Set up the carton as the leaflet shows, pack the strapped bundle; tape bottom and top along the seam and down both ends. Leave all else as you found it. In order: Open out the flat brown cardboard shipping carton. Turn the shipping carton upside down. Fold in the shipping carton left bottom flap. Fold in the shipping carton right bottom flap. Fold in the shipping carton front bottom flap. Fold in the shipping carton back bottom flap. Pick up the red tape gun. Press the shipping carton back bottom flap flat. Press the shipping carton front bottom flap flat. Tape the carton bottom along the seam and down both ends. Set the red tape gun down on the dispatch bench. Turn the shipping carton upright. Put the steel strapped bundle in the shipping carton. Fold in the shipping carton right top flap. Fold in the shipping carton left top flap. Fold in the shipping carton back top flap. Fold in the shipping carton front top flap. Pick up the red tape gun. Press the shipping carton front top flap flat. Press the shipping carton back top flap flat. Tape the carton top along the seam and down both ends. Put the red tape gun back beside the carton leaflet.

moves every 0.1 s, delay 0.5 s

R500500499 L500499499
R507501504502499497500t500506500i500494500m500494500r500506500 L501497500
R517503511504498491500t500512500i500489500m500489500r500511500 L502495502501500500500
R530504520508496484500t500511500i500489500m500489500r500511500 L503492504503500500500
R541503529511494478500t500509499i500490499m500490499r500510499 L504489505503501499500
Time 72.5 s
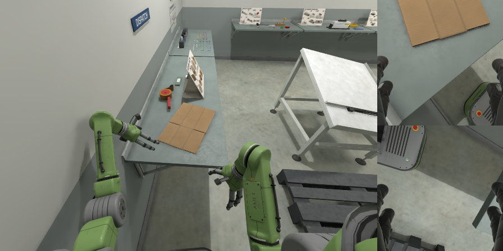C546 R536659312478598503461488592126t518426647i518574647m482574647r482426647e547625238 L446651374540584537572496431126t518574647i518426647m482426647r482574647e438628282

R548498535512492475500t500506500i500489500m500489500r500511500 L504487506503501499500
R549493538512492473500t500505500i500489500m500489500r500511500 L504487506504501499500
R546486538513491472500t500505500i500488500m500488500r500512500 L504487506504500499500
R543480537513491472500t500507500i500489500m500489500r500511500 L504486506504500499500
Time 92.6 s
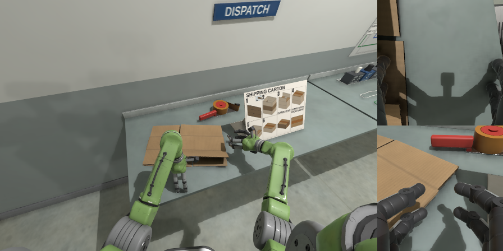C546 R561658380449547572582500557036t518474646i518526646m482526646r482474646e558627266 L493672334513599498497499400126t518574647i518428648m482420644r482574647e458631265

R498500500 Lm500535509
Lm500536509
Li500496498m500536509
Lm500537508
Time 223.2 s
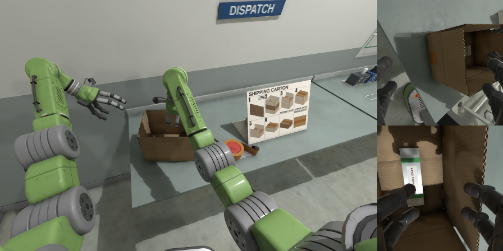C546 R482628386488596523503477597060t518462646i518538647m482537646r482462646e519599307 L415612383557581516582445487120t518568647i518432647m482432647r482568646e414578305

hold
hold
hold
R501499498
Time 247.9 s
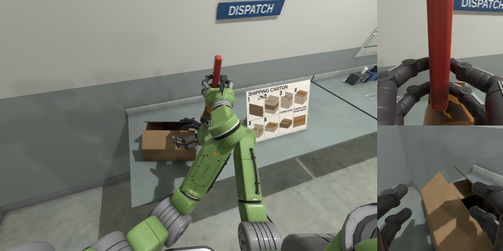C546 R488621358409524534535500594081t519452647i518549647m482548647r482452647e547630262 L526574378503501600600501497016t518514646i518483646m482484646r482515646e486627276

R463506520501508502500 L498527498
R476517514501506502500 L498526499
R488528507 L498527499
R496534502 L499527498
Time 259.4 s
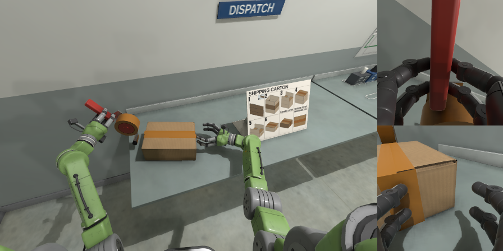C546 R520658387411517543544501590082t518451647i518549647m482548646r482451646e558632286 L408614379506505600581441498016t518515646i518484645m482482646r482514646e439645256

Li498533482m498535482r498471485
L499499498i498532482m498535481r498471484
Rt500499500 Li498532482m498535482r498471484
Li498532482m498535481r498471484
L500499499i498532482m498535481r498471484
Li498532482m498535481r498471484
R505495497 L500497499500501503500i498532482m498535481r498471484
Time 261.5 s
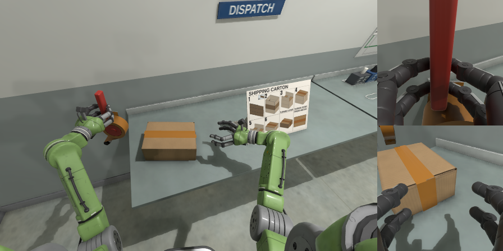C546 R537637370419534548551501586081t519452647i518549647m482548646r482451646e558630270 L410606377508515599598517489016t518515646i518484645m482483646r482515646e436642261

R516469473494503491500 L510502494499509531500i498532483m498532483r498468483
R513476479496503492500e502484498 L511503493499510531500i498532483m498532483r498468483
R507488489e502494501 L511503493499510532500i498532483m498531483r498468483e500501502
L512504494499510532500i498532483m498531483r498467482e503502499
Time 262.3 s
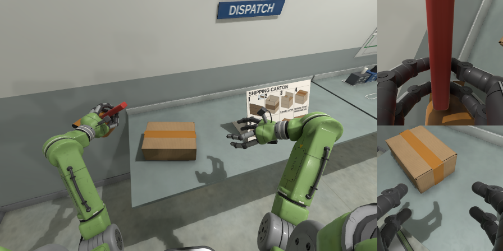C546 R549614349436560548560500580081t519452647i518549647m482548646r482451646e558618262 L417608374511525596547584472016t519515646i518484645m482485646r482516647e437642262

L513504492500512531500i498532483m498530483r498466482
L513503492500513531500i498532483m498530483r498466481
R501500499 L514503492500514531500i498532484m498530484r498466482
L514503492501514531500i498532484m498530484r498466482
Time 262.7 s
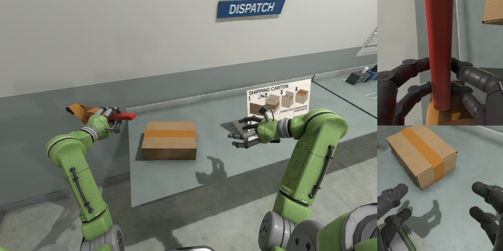C546 R550612348437562547560500580081t519452647i518549647m482548646r482451646e558616262 L423610371514532594494595469016t519515646i518484645m482485646r482517647e438642261

L514502492501515530500i498532483m498530483r498466481
L514501491501515529500i498532483m498530483r498466481
L513500492501513526500i498532484m498530484r498466481
L512500493501511522500i498532484m498530484r498465481
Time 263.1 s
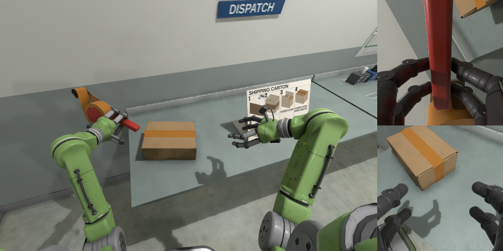C546 R550611348437562547560500580081t519452647i518549647m482548646r482451646e558616263 L428612368515538591449582474016t519515646i518484645m482485646r482517647e440643261

L509499494501509517500i498532484m498530484r498465481
L506499496501507512500i498531484m498530484r498465481
Li498531484m498530483r498465481
Li498531484m498530483r498465481
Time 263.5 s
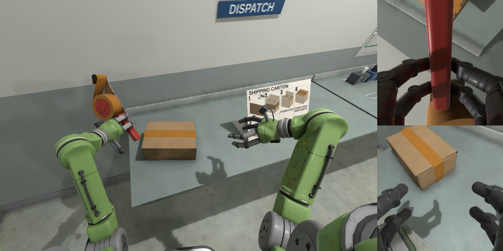C546 R550612348437562547560500580081t519452647i518549647m482548646r482451646e558616262 L434614365517543589415552490016t519515646i518483645m482485646r482517647e441643260

L500498498501500501500i498531484m498531483r498465481
Li498531484m498531483r498465481
L500498498i498531484m498530483r498465480
Li498531484m498530483r498465480 B502498499
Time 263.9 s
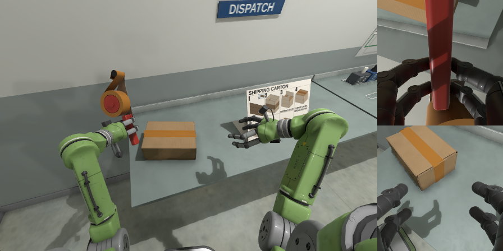C546 R550612348437562547560500580081t519452647i518549647m482548646r482451646e558616263 L438615363517547587404529503016t519515646i518483645m482485646r482517647e442643260

Li498531484m498531483r498465480 B506492496
Li498531484m498530483r499465480 B513484493
Li499531484m499530483r499465480 B520475489
Li499531484m499530483r499465480 B527467485
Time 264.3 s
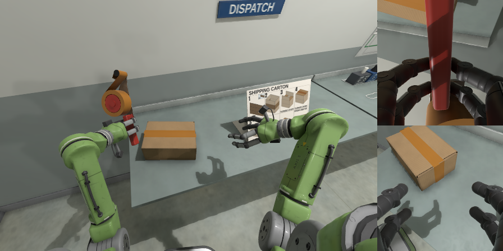C546 R550612348437562547560500580081t519452647i518549647m482548646r482451646e558616262 L438615363517547587404527504016t519515646i518483645m482485646r482517647e442643260

Li499531485m499530484r499465481 B532460482
Li499531485m499530484r499465481 B536455480
Li499531484m499531483r499465480 B539451478
L500498498501499501500i499531484m499531483r499465480 B541448476
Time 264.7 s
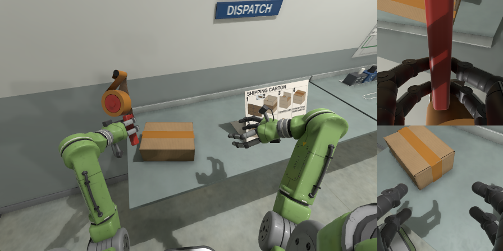C546 R551611348438562548560499580081t519452647i518549647m482548646r482451646e560616264 L439615364518547587404528504016t519515646i518483645m482485646r482517647e444644262

Li499531484m499531483r499465480 B542446475
L502497498501500501500i499531484m499530483r499465480 B542446476
Li499531484m499531483r499465480 B541448477
Li499531484m499531483r499465480 B538452478
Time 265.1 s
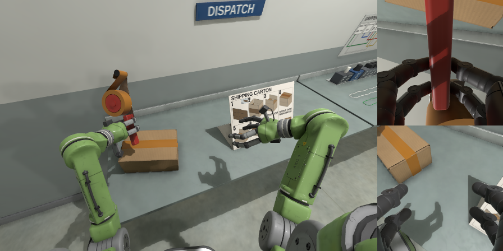C546 R550612348437562547560500580081t519452647i518549647m482548646r482451646e559616263 L438615363517547587404528504016t519515646i518483645m482485646r482516647e442643261

L499498497i499531484m499531483r499465480 B534457480
Li499531484m499531483r499465480 B529463483
Li499531485m499531483r499465480 B524470487
Li499531485m499531483r499465480 B518478490
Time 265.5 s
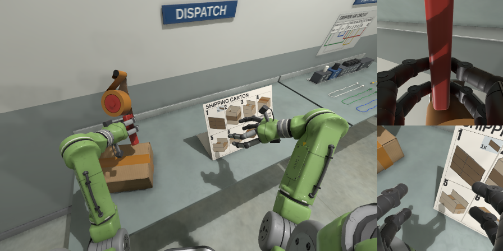C546 R550612348437562547560500580081t519452647i518549647m482548646r482451646e561616264 L438615363517547587404527503016t519515646i518483645m482485646r482516647e446643263

L497498497 B511487494
B505495497
hold
hold
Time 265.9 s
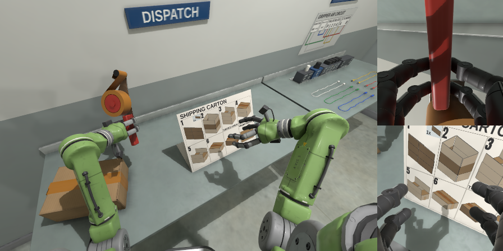C546 R550612347437562547560500580081t519452647i518549647m482548646r482451646e557616261 L438615362516547587404527504016t519515646i518483645m482485646r482516647e441643259

hold
hold
hold
hold
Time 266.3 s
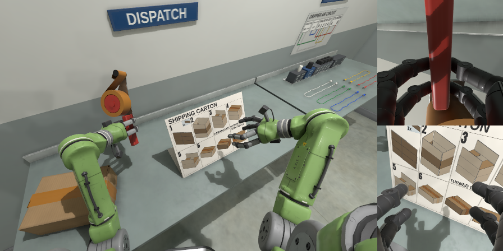C546 R549612347437562547560500580081t519452647i518549647m482548646r482451646e556616261 L437615362516547587404527504016t519515646i518483645m482485646r482516647e441643259

hold
hold
hold
L500500499500500501500
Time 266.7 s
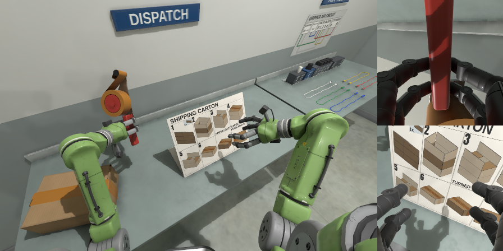C546 R550612348437562547560500580081t519452647i518549647m482548646r482451646e558616263 L438615363517547587404527504016t519515646i518483645m482485646r482516647e443644261

L501506502497499504500
L501513506494498507500
L501519509490499511500
L501523511487500514500
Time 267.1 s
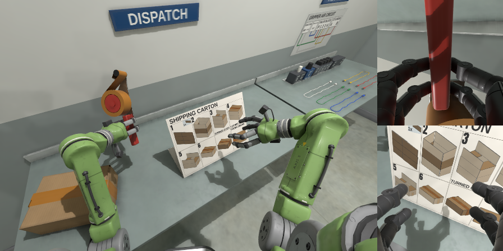C546 R550612348437562547560500580081t519452647i518549647m482548646r482451646e558616262 L438615363517547587404527504016t519515646i518483645m482485646r482516647e442643260

L501524512485504516500
L502524512484507516500
L501523512484511516500
L501521512485514515500t500475486i499530485m499531483
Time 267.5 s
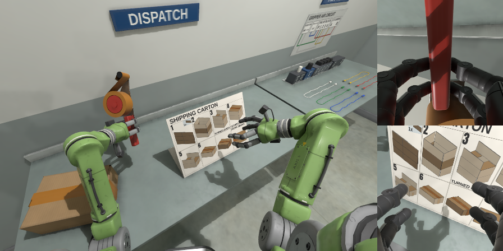C546 R550612348437562547560500580081t519452647i518549647m482548646r482451646e558616263 L438618364513552584403523501016t519515646i518483645m482485646r482516647e443643262

L501520512486516513500
L502520512486518512500
L501520512487520510500
L500520512488521508500
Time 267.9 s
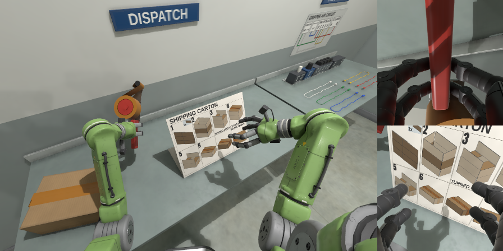C546 R550612348437562547560500580081t519452647i518549647m482548646r482451646e558616262 L438630370504571570400502504016t519515646i518483645m482485646r482516647e444639271

L499522512489521506500
L499524511489521505500
L500525509489519503500
L500524508489516502500
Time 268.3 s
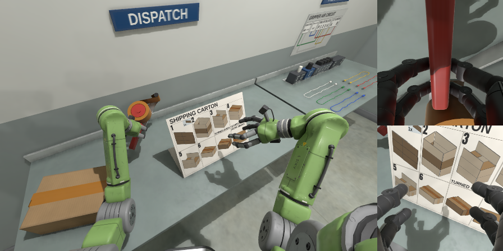C546 R550612348437562547560500580081t519452647i518549647m482548646r482451646e558616262 L439640375502586552405485529016t519514645i518483645m482484646r482516647e444634282

L500521505489513501500
L500519503490510501500
L500514501493506501500
L500511499495504500500
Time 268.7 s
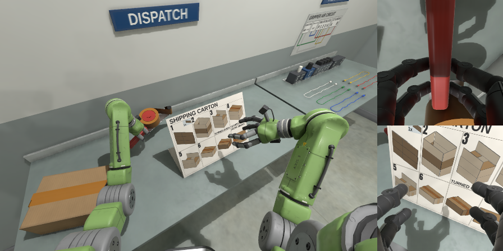C546 R550612348437562547560500580081t519452647i518549647m482548646r482451646e558616262 L439651380506594532421485559016t519514645i518483645m482484646r482516647e443628292

L500508499
L500508498t500475487i499530486m499532482
L500504499501500500500
L500501498501500499500
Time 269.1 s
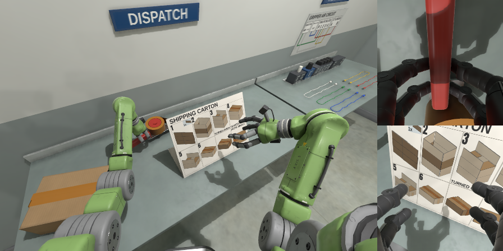C546 R550612347437562547560500580081t519452647i518549647m482548646r482451646e558616262 L439661382508599515434494575016t519514645i518483645m482484646r482516647e442621300

hold
hold
L500500499500500500500t500481491i500524490m500526487r500473486
Lt500493498i500509498m500509497r500490497
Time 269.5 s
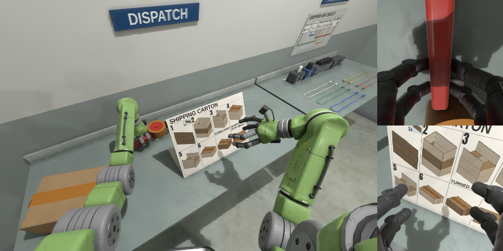C546 R550612347437562547560500580081t519452647i518549647m482548646r482451646e558616262 L439667382508599507438500579016t518514645i518483645m482484646r482516647e442620302

Lt500501500i500500501m500499500r500501500
Lt500501500i500499500r500501500
Lt500501500i500499500m500499500r500501500
L500500499t500502499i500498499m500499499r500502499
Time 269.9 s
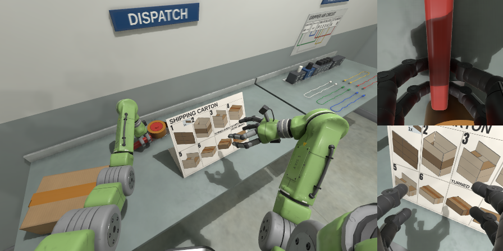C546 R550612347437562547560500580081t519452647i518549647m482548646r482451646e558616262 L439667382508599507438500579016t518514645i518483646m482484646r482515646e442620302

Lt500506500i500495500m500494500r500507500
Lt500513501i500487500m500487500r500513500
Lt500514501i500487500m500486500r500514500
Li500492501m500491500r500509500
Li500497500
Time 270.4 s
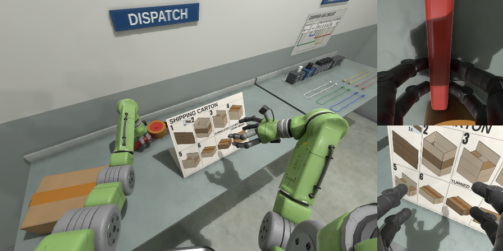C546 R550612348437562547560500580081t519452647i518549647m482548646r482451646e558616262 L439667383508599507438500579020t518517646i518481646m482481647r482518647e442620303

Li500499500
hold
hold
hold
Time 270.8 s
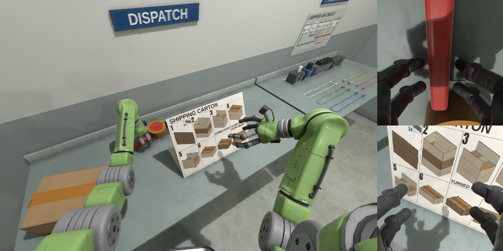C546 R550612348437562547560500580081t519452647i518549647m482548646r482451646e558616262 L439668382508599507438500579042t518528647i518470646m482471647r482529647e442620302

hold
L500497499
L500490499
L500481498
L500473498
L500469497502500500500
L500468493506500500500
L500468488511500500500
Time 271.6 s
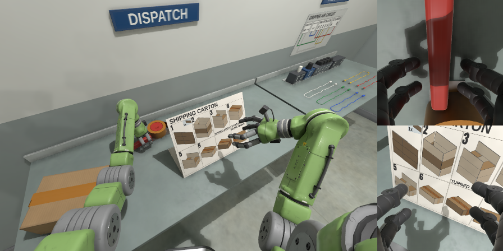C546 R550612348437562547560500580081t519452647i518549647m482548646r482451646e558616262 L439667383508599507438500579050t518533646i518467646m482467647r482532647e442620303

L501466484516500501500
Re500499501 L501466480518500501500e502524473
L501468480518500501500
L501472482518500501500
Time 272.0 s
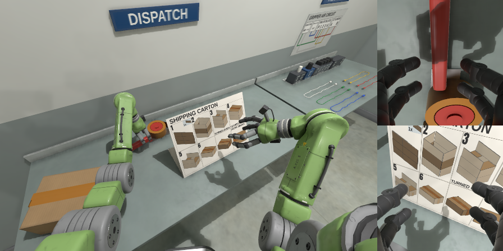C546 R550612348437562547560500580081t519452647i518549647m482548646r482451646e558616262 L439657382508599509438498579050t518533646i518467646m482467647r482532647e442617303

L501473484517500501500
L501476485515500501500
L501484490510500501500
hold
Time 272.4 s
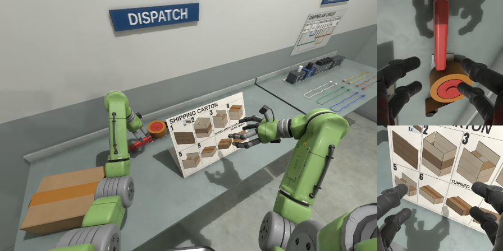C546 R550611348437562547560500580081t519452647i518549647m482548646r482451646e558616262 L439643377507595530438481576050t518533646i518467646m482467647r482532647e442624293

L500499499
hold
hold
hold
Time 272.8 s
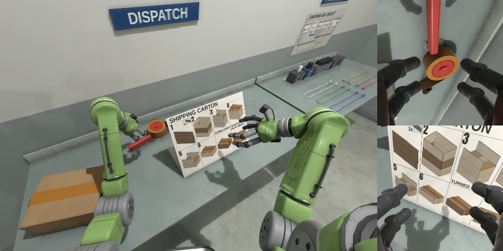C546 R550611348437562547560500580081t519452647i518549647m482548646r482451646e558615262 L440632371506586551438463570050t518533646i518467646m482467647r482532647e443631283

hold
hold
hold
hold
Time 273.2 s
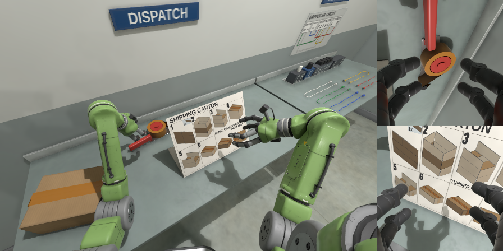C546 R550611348437562547560500580081t519452647i518549647m482548646r482451646e558615262 L440629370505583556439459567050t518533646i518467646m482467647r482532647e443632282

hold
hold
hold
hold
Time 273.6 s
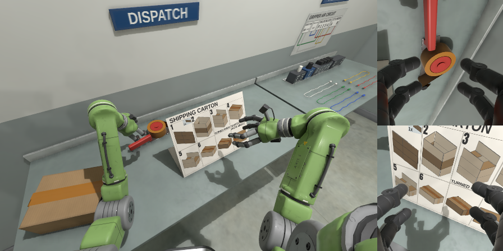C546 R550611348437562547560500580081t519452647i518549647m482548646r482451646e558615262 L440629370505583556439459567050t518533646i518467646m482467647r482532647e443632282

hold
hold
hold
hold
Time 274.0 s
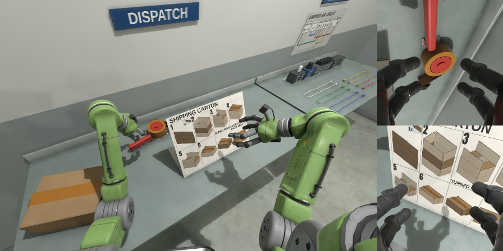C546 R550611348437562547560500580081t519452647i518549647m482548646r482451646e558615262 L440629370506583556439459567050t518533646i518467646m482467647r482532647e443632282

done
